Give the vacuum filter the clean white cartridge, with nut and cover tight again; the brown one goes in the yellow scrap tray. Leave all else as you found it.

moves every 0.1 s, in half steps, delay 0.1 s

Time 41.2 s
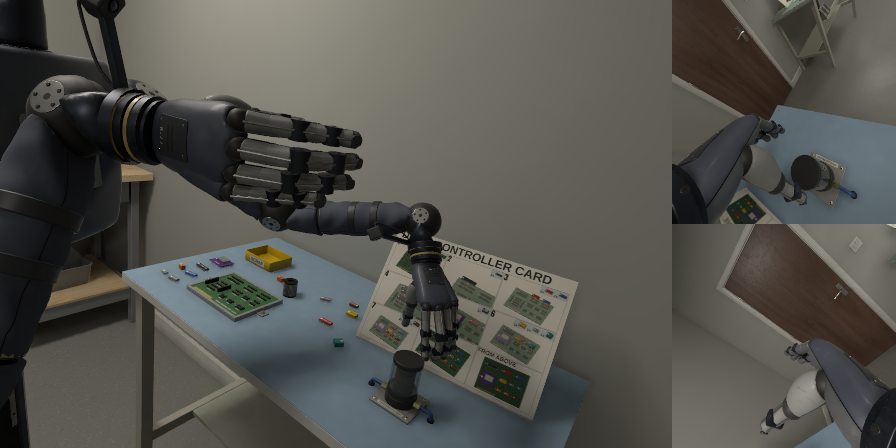C517 R497510345591497542542503409096t515488623i521606624m504606625r487607622l472604602e427580310 L552602422500600500477500597094t515507624i521399626m504399625r487398622l472399604e476564471

L493550521t500489500i500509500m500512500r500512500l501509504
L493566519t500489500r500512500
L498562510t500490500m500512500r500512500l500508503
L500554502t500490500i500506499m500512500r500512500l500510502
L500540498500500498500t500489500i500509500m500512500r500512500l500515501
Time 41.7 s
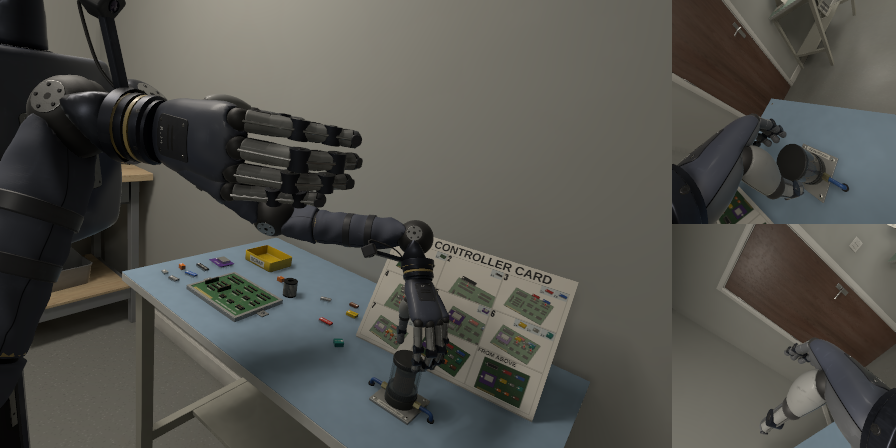C517 R497510346591497542542502409096t515488623i521606624m504606625r487607622l472604602e427580310 L551616426499600500477500597070t515495625i521408626m504413625r488412622l472409608e474569471

L500522500t500490500i500510500m500512500r500512500l500513500
Lt500503500i500510500m500505500r500505500l500505500
Li500510500m500500499r500505500l500503500
L500502502t500493499i500502499m500504498r500501500l500500501
Lt502472495i500510498m500509497l500501500
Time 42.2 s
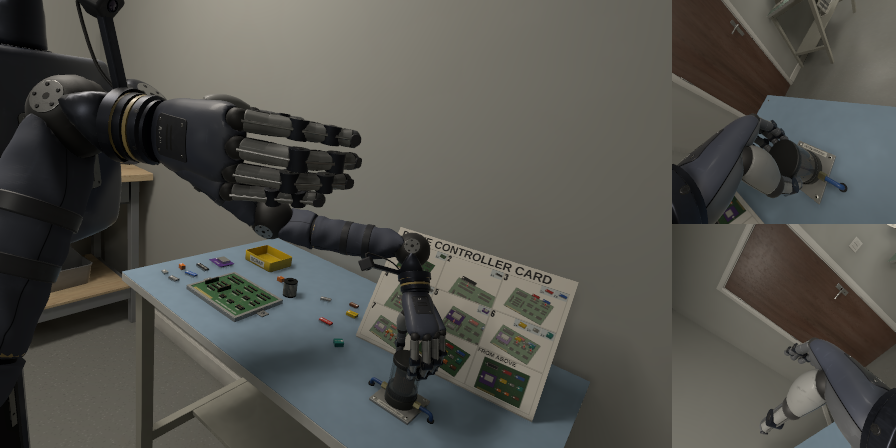C517 R496510345591497542542502409096t515488623i521606624m504606625r487607622l472604602e427580310 L551619425500600500478500597056t515492625i521422626m504420625r488425622l473423609e473569470

Lt503455488i499519496m500514497r500499500
L500500500500492500500t504453485i499523495m500516497
L500500498500456500500t504452483i499527493m501521495r500501500l500501500
L503500497500418500500m501522495r500504500l500504500e446562523
L503500497500396500500t508453483
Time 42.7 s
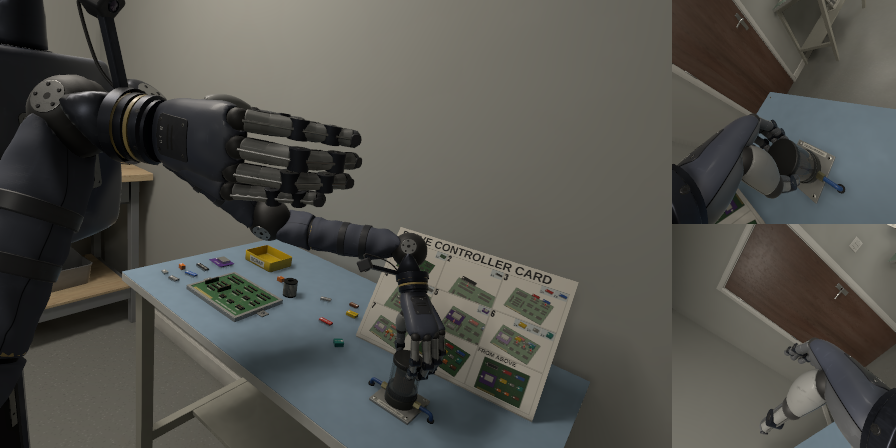C517 R496510345591497542542502409096t515488623i521606624m504606625r487607622l472604602e427580310 L551620425500600500458500591050t511486624i522422625m504419625r488425622l472424609e467576474

L505500497500390500500t511452483m500523494r500507498
L505500497500388500500e460544469
L503500497500388500500
L503500497500388500500
L503500497502390500500
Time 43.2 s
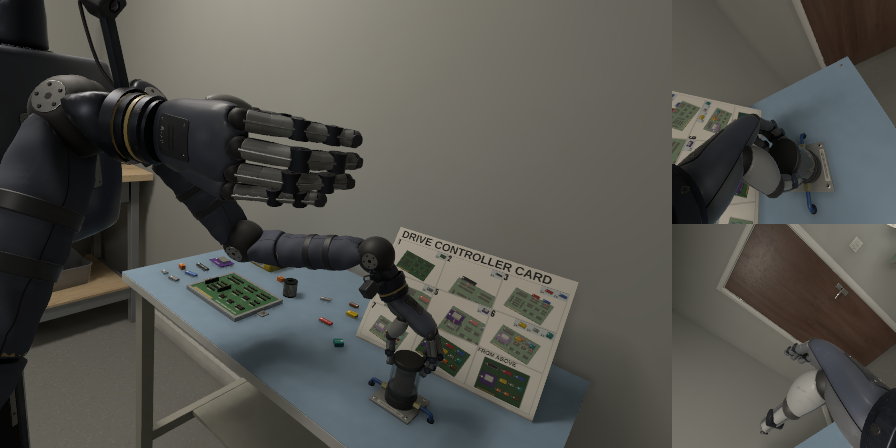C517 R497510346591497542542502409096t515488623i521606624m504606625r487607622l472604602e427580310 L552619425500600499401500515050t517486625i521422625m504421626r487430621l472427609e458587464

L501500496502422500500e508496444
L501500496502466499500
Lt503452482i499528493r501503500
L499500496
Lt502458486i499524494m501518495r501502500
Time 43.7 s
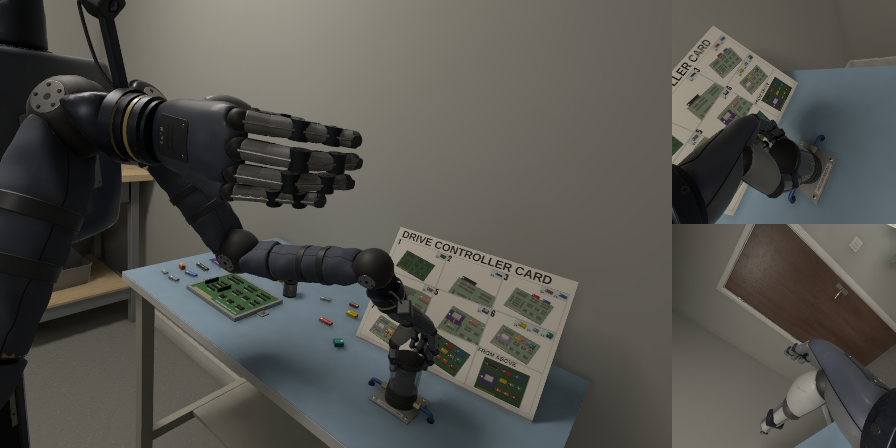C517 R496509346591497542542502409096t515488623i521606624m504606625r487607622l472604602e428580310 L552619425501600500404500470050t517486625i521422625m503421626r487430621l472427609e459586457

Lt500481497i499510498m500508498r500501500
L501498496t500501500i500499500m500499500r500500499l500499500e506494508
R499500498 Lt500502500i500498500m500498500r500498499l500498500e509492513
L499496496500504500500t500503500i500497500m500497500r500497499l500496500e508492517
L499496496500538500500t501503500i500497500m500497500r500496500l500495500e505492547
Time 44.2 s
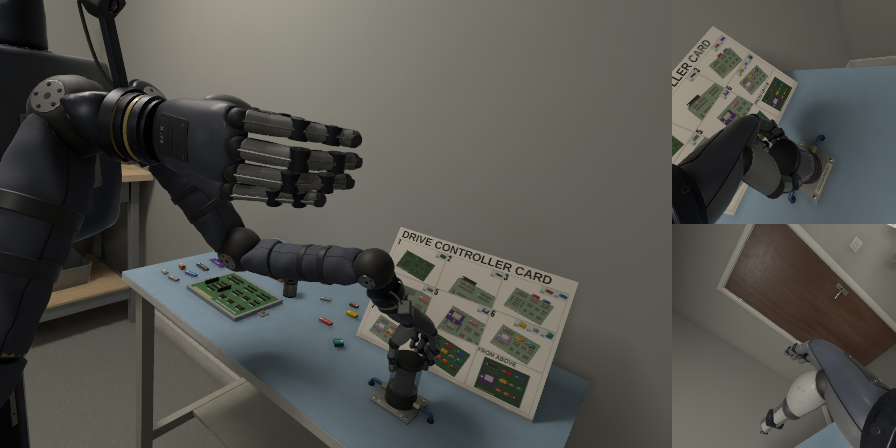C517 R496510345591497542542502409096t515488623i521606624m504606625r487607622l472604602e427580310 L552619425500600500404500471055t517489624i521420625m503419626r487428621l472426609e460585460

L497494497500580502500t500510499i500490500m501490500r500485501l500486500
R500500502 L495494503500606502500t499515499i500483500m501483499r501482501l500480497
L497492503498610500500t498512500i500487500m501487500r501479500l500483496
L515494498499576498500t498506500i500494500m500495500r501488500
L536496489498532500500t499500500r500495500l500497499
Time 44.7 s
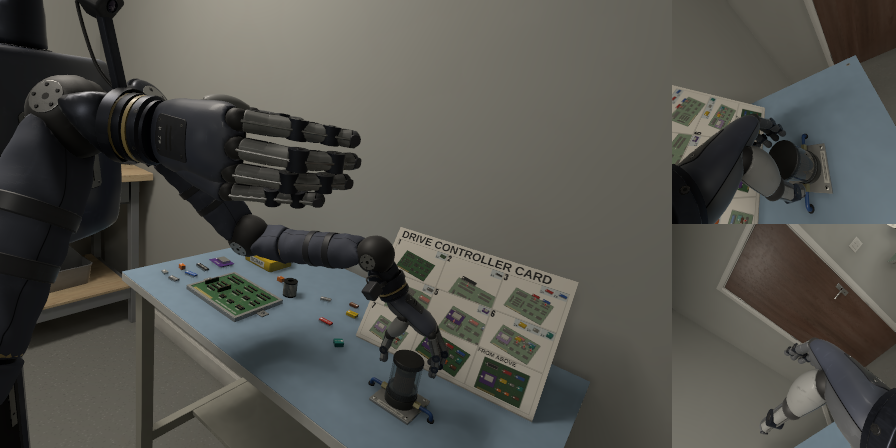C517 R496509346591497542542502409096t515488623i521606624m504606625r487607622l472604602e427580310 L552618425500600501410500544086t516504624i521403625m504403625r487406622l472404607e463580475

L533498469i500501500
L514498454
L516494446t500492502
L534496455t497490502
R507502498 L552498476t495489502
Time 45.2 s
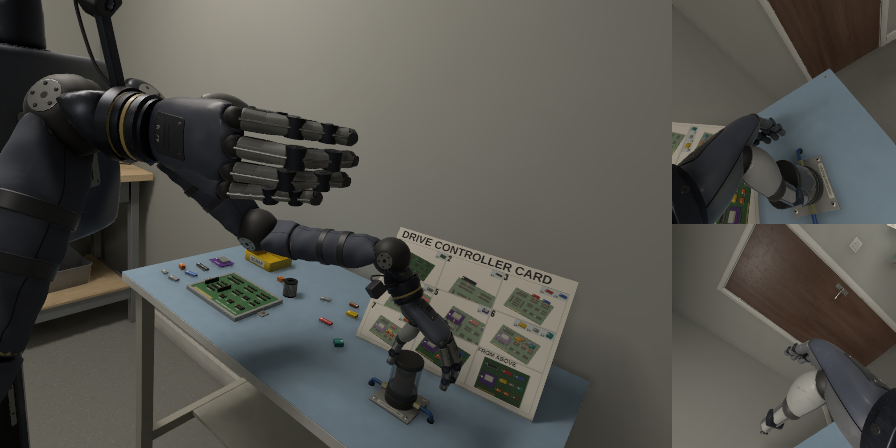C517 R496509346591497542542502409096t515488623i521606624m504606625r487607622l472604602e427580310 L557618415500600500413500550090t520509623i521404625m504404626r487403622l472403606e469575465

L558500500t492489502
L548500529t490492501
L533500548t488496500
L512502559t489501499
L491502560t492507498
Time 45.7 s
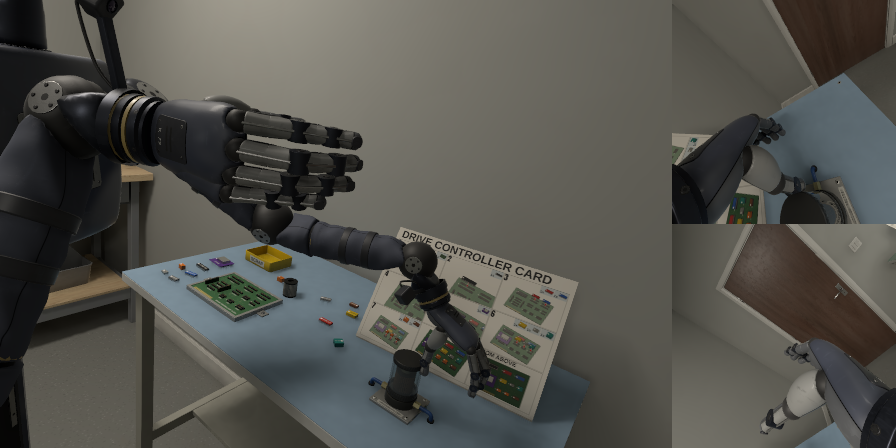C517 R497510345591497542542503409096t515488623i521606624m504606625r487607622l472604602e427580310 L569617417500600500413500550072t515491626i521404625m504404626r487403622l472403606e475568462

L470502546t496512498
L452502527t500514498
L444502502t504514498
L448500478t509512499
L464500456t513507500
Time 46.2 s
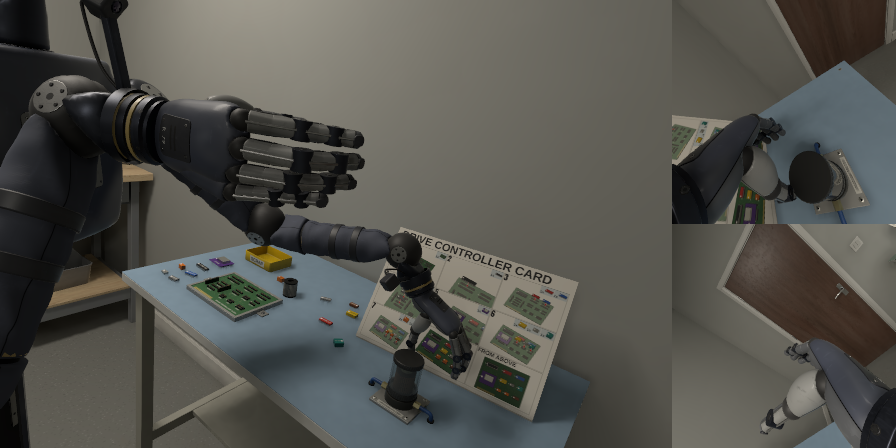C517 R497509346591497542542502409096t515488623i521606624m504606625r487607622l472604602e427580310 L560617426500600500413500550086t503504622i521404625m504404626r487403622l472403606e467576472

L484498442500500500500t514501501
L507498440t514496502
R503502495 L532498448t508491502
L548500475t501490502
L553500501t497491502
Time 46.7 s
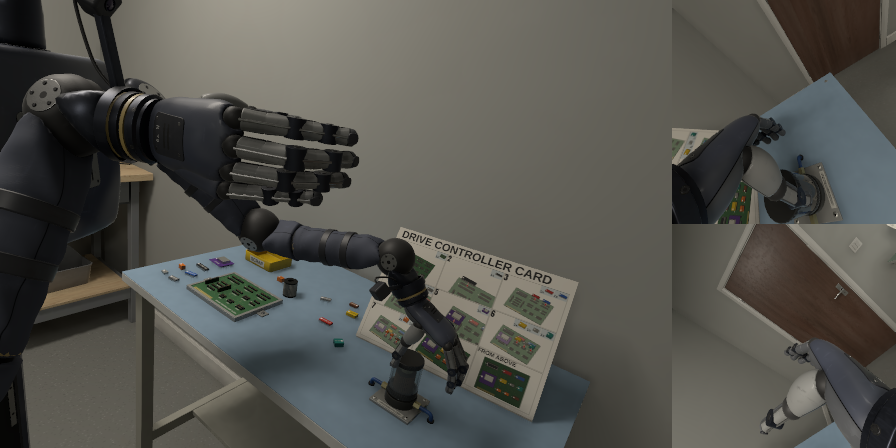C517 R496509345591497542542503409096t515488623i521606624m504606625r487607622l472604602e427580310 L560617413500600500414500550089t523508623i521404625m504404626r487403622l472403606e471573463

R500500506 L544500528t494493501
L534498546
L512502557t490500500
L491504560t487507499
R499498504 L468506552t488513499
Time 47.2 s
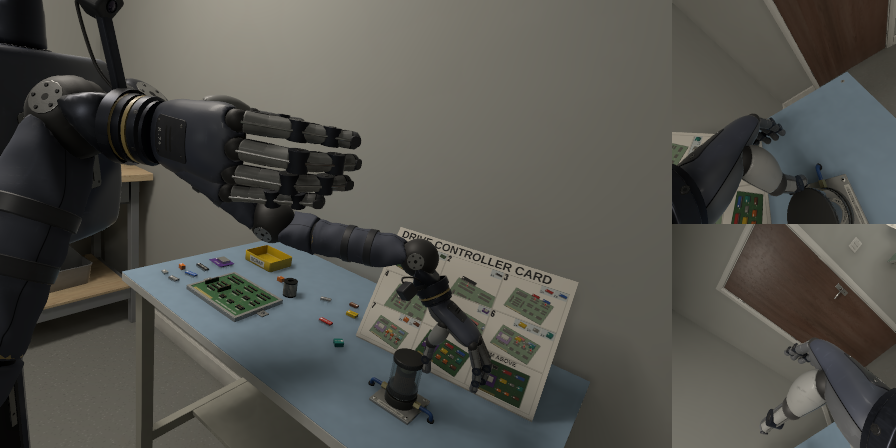C517 R497510345591497542542503409096t515488623i521606624m504606625r487607622l472604602e427580310 L569616420501600500413501550069t520487625i521404625m504404626r487403622l472403606e474569464

L448506534t493519498e467538557
L441506505t500520498
L443504479t506516498
R498500493 L446506478t510509499
R500502492 L448512495t511502501
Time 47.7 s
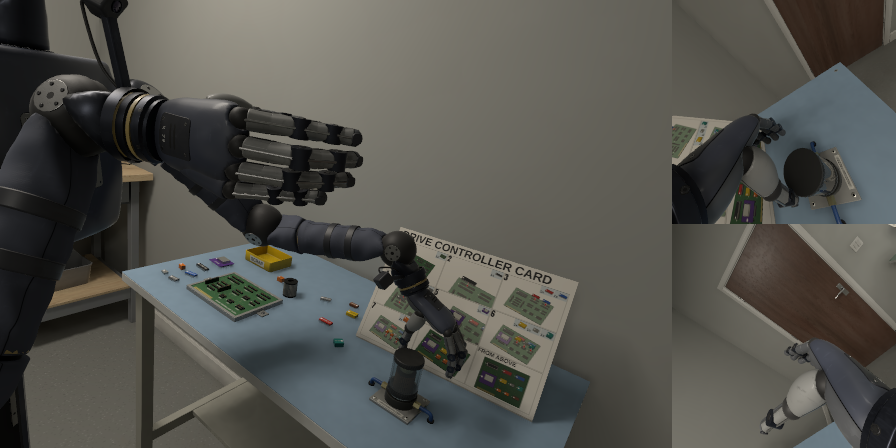C517 R496509346591497542542502409096t515488623i521606624m504606625r487607622l472604602e427580310 L557617424501600500414501550091t506510622i521404625m504404626r487403622l472403606e466577474

L463512507t508497501
L483506508t503493502
Lt500493502
R501500502 L501500504t499495501
hold
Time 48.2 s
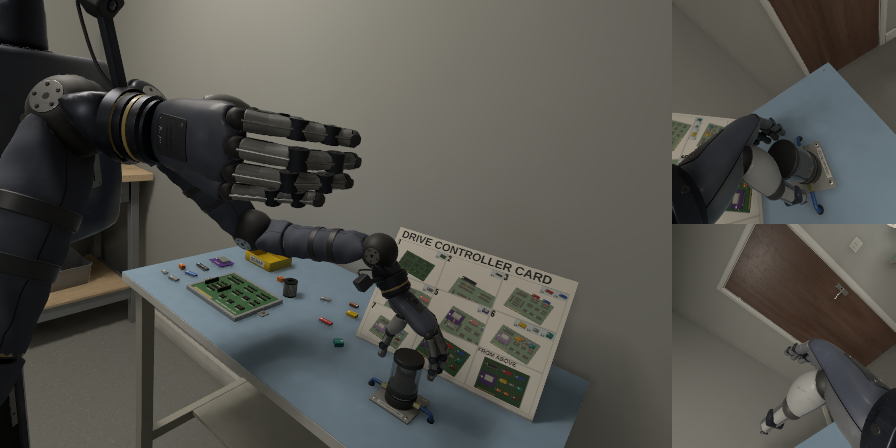C517 R496510345591497542542502409096t515488623i521606624m504606625r487607622l472604602e427580310 L551618425500600500414500550086t516505624i521404625m504404626r487403622l472403606e463580477

L500500500500502500500t500498500i500502500m500502500r500502500l500502501
L498500501500532500500t500491500i500511500m500510500r500510500l500509503
L497500503500570500500t500488500i500512500m500511500r500511500l500511503
L500500502500594500500t500489500i500511500m500511500r500511500l500510502e544446507
L500500502500600500500t500489500i500511500m500512500r500512500l500513500e557430494
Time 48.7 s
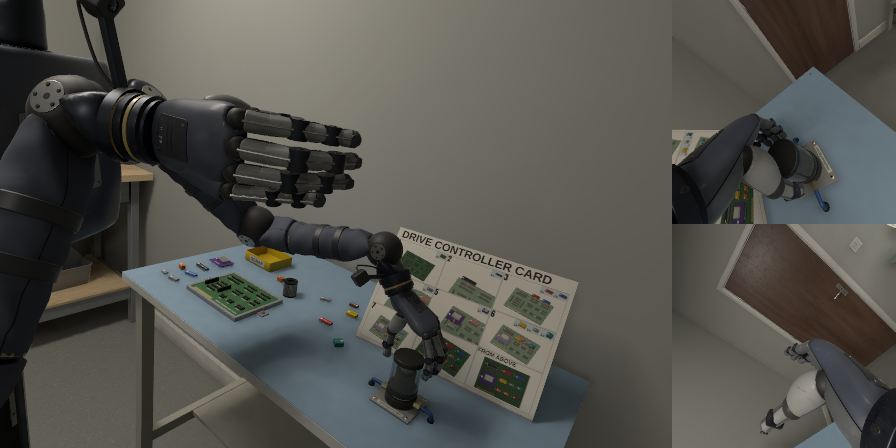C517 R496509346591497542542502409096t515488623i521606624m504606625r487607622l472604602e427580310 L551619425500600501434500576065t515494625i521415625m504413626r487413622l472413609e468574479

L501498504498582500500t500490500i500512500m500512500r500512500l500512500
L500496502498544500500t500490500i500511500m500512500r500512500l500510500
Lt499486499i500507499m500503499r500503500l500501500
Lt501466493i499515497m501507497
R498498501 Lt504450483i499524493m501511495
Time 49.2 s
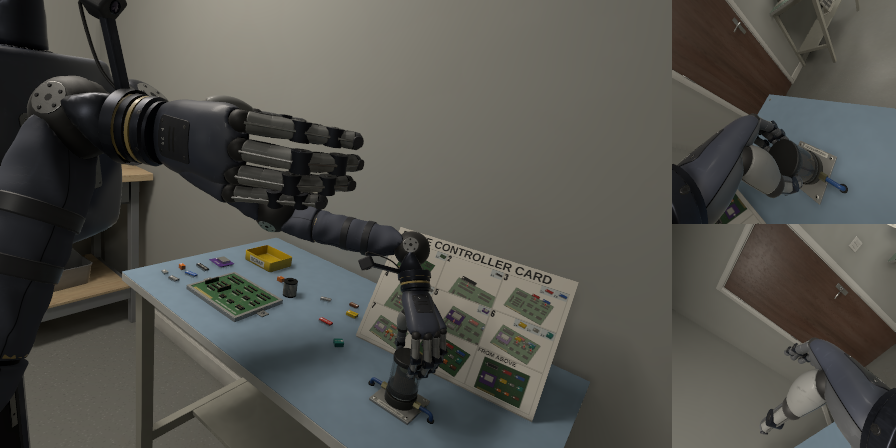C517 R497510345591497542542503409096t515488623i521606624m504606625r487607622l472604602e427580310 L551619425501600500476500597053t516489625i521422626m504421627r487427622l472425609e474567475

Li499525493m501514495
Lt504452482i499531492m501519495r500504500l500504500
Lm501520495
L501498494500484500500i499532492
R498500500 L501496494500448500500r501507498
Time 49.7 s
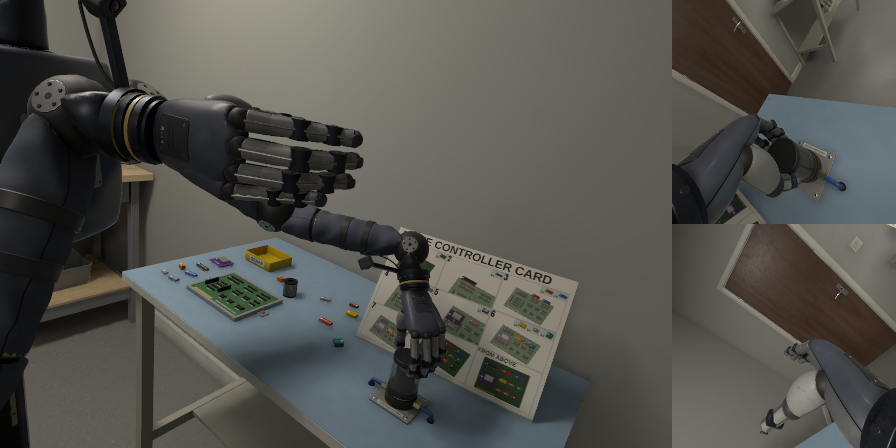C517 R497510345591497542542502409096t515488623i521606624m504606625r487607622l472604602e427580310 L551619426500600500474500597050t516486625i521421626m504420626r487427622l472427609e473567476

L501496496500420500500
L501496496498408500500
L501494496498408500500
L501494496500404498500
L503494497500400498500
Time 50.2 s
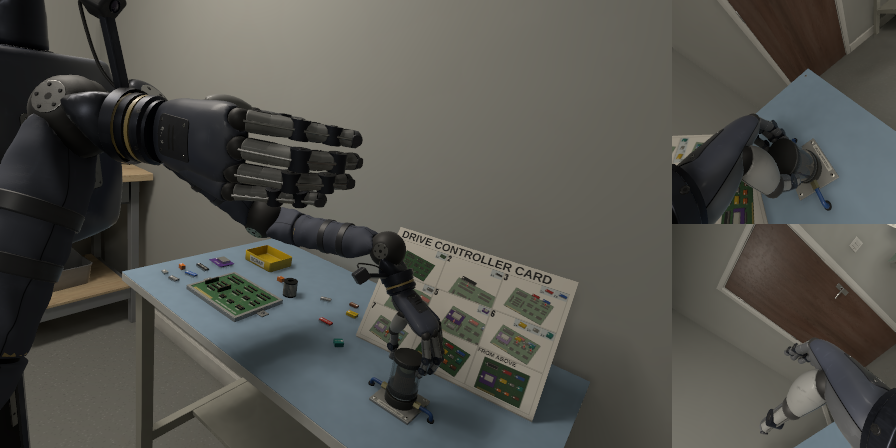C517 R497510346591497542542502409096t515488623i521606624m504606625r487607622l472604602e427580310 L551619425499600500416499555050t515486625i522422626m504421626r488429622l472428609e465576482

L503492497500396498500i498529492m500518495
L503492497500394498500
L504496499502392500500e513504417
L504498501502392500500
L503496503502392500500
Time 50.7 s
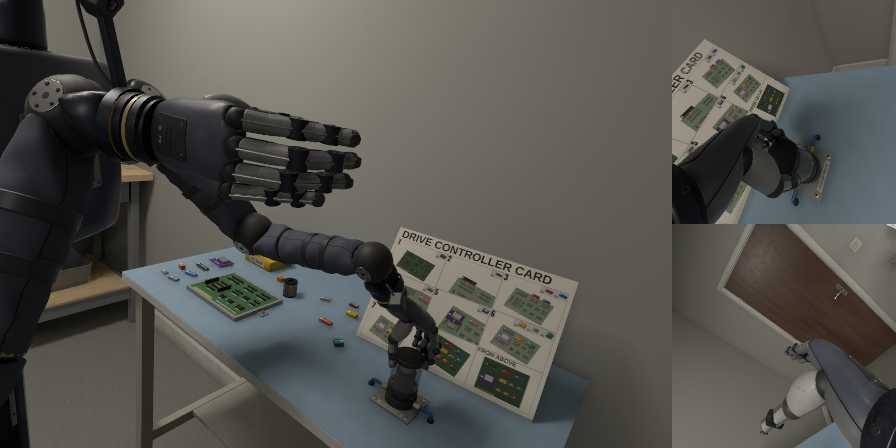C517 R496510345591497542542502409096t515488623i521606624m504606625r487607622l472604602e427580310 L552617425500600499407500463050t516486625i521422626m503421626r487429621l472428609e466579463

L501496502502394500500
L500496502502424500500
L498498501504466501500
hold
L500498502
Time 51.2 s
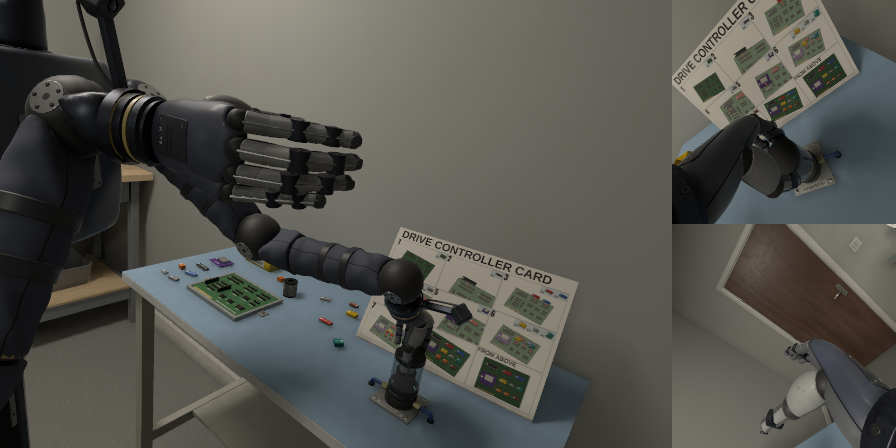C517 R496510345591497542542503409096t515488623i521606624m504606625r487607622l472604602e428580310 L553617425500600500447500415050t516486625i521422626m503421626r487429621l472428609e471573447

hold
L500480500
L498454500
L488426505500508500500
L473412516500522500500e499508551
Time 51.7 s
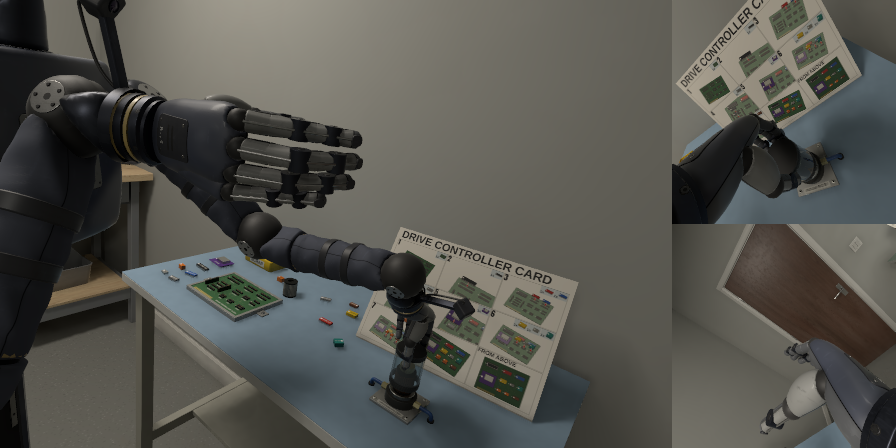C517 R497510345591497542542503409096t515488623i521606624m504606625r487607622l472604602e427580310 L553611425500600500446500416050t516486625i521422626m503421626r487429621l472428609e471572449

L453432531500540500500e480530586
L431468542500556500500e458548609
L417496551500568502500e438554627
L405502556500578502500e424542644
L396502560500586502500e410522657
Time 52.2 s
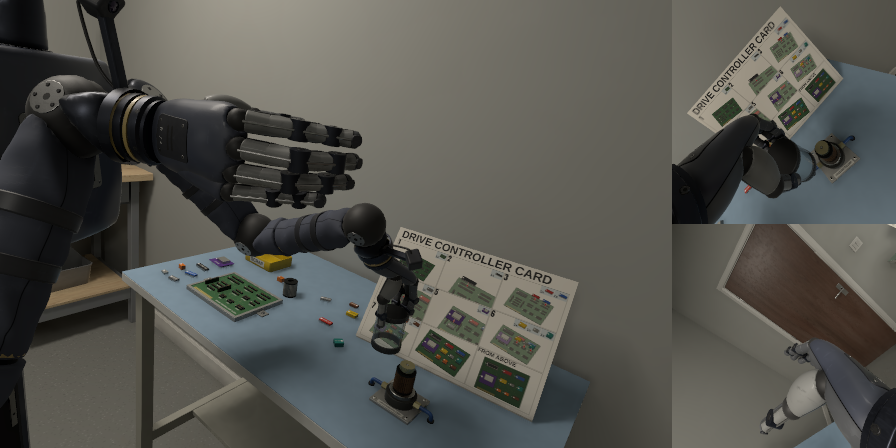C517 R496510345591497542542502409096t515488623i521606624m504606625r487607622l472604602e427580310 L537599435501600500414501448050t516486625i521422626m503421626r487429621l472428609e460583479

L391500563500590502500
L391504563500588500500
L396518560500586500500t503452482r500504499
R500500500 L406540552500578502500
L437572535500554502500
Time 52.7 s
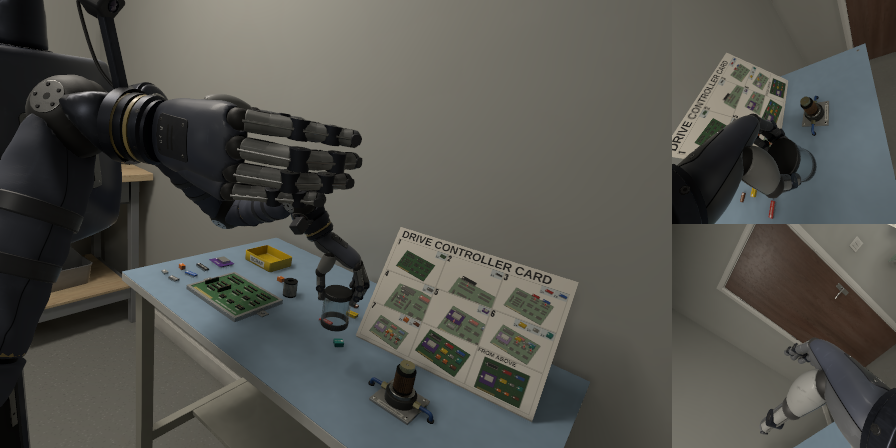C517 R496509346591497542542502409096t515488623i521606624m504606625r487607622l472604602e427580310 L509602451501600501403501524050t516486625i521422626m503421626r487429621l472428609e432575518

L466598518500528502500
L488598507500510502500
L498578501
L500550500
L498528500
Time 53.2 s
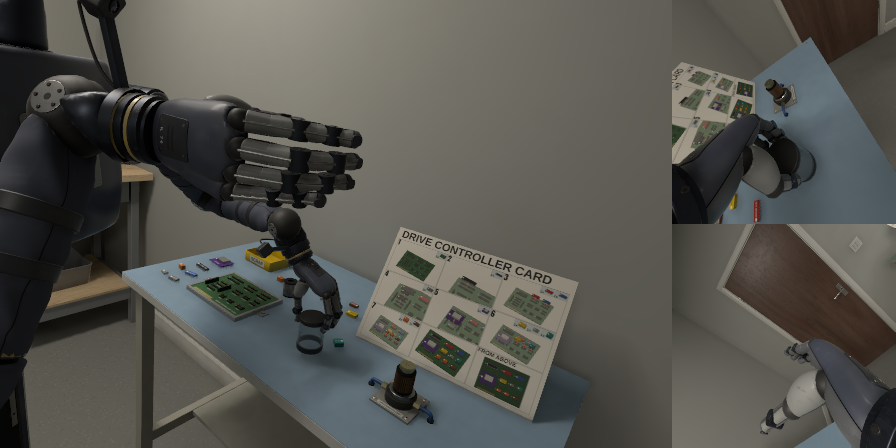C517 R497510345591497542542503409096t515488623i521606624m504606625r487607622l472604602e427580310 L503624454500600500409500542050t516486625i521422626m503421626r487429621l472428609e423576520

L498512501t502451482
hold
L500500500
hold
Lt501464491i500521496m501513497r501503500
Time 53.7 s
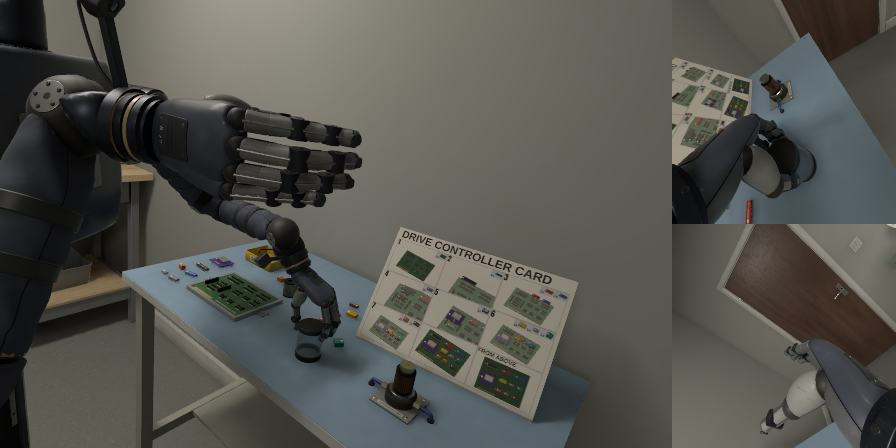C517 R496510345591497542542502409096t515488623i521606624m504606625r487607622l472604602e427580310 L503626454500600500409500542050t515486625i521422626m503421626r487429621l472428609e422576520

Lt500489499i500506500m500504500r500501500
L500498500t500501500i500499500m500499500r500499500l500499500
L500496500t500502500i499498500m500498500r500498500l500497500
L500490500t500503500i499497500m500497500r500496500l500496500
L500470500t500504500i500496500m500496500r500494500l500494500
L507448498500502500500t500512499i500488500m500488500r500485500l501486500
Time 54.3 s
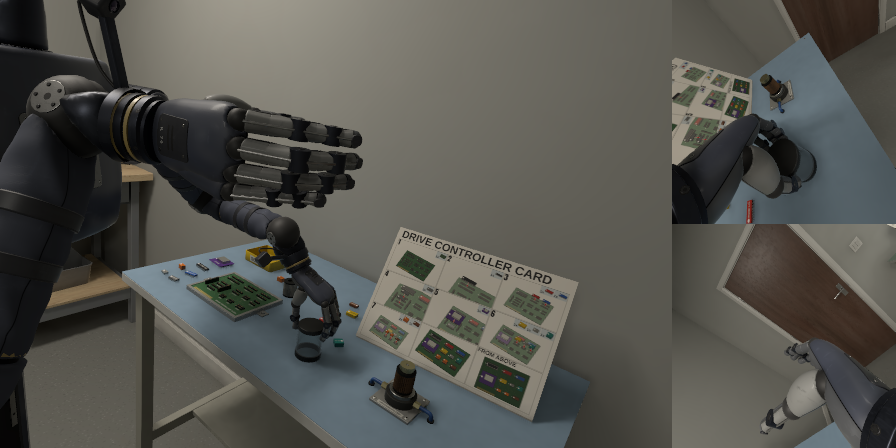C517 R497510345591497542542502409096t515488623i521606624m504606625r487607622l472604602e427580310 L503624454500600500409500542057t515490625i520418626m503418626r487425622l472425609e423576521

L529434483500508500500t500509499i500488499m500490499r500484500l501486500
L554436466500512500500t500505499i500494499m501495499r501488500
L580460453500516500500l500495498
L597486442500520500500t500498500i500502500
L605500438500522500500
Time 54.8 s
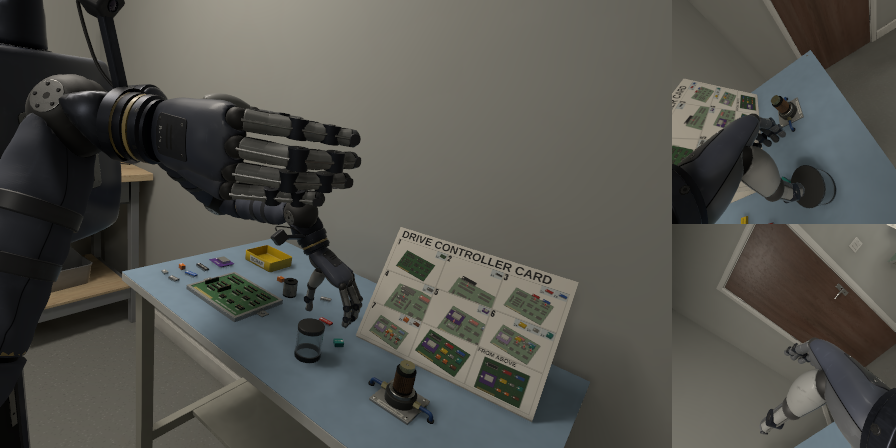C517 R496509345591497542542502409096t515488623i521606624m504606625r487607622l472604602e427580310 L516611447500600500414500551075t515498624i521409625m504409625r488409622l473411609e441576512

L605500438498522500500
L603500438498522500500
L600500441500522498500
L588500446500520498500
L571500458499516498500
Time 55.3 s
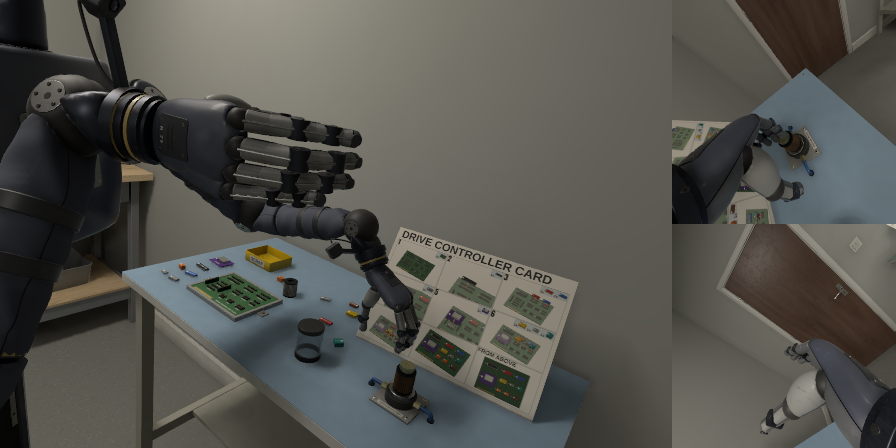C517 R496510345591497542542502409096t515488623i521606624m504606625r487607622l472604602e427580310 L543611431499600500426499567073t515497624i521409625m504409625r488409622l473411609e463574489

L544502474499508498500
L521502489500504498500
L509502496
hold
hold
